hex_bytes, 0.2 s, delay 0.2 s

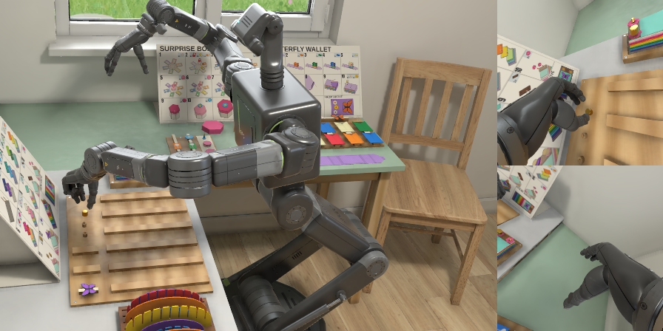R -309 806 1929, 0 100 0, -94 0 -33, 96, tips 15 -12 123, 21 106 124, 4 106 125, -13 107 122, -28 104 102. L -353 1015 1478, 0 100 1, 75 1 -67, 27, tips 15 -26 124, 24 -68 126, 6 -68 125, -10 -40 66, -22 -39 60. Base. Camera 1060, 5 50 86, 99 -10 0

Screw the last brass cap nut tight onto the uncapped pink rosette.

8008008008008008000008008008008008008008008008008008008008008008007FC80882E7F37FB7FEB72800800800800800800800800800800800800800800800800800800
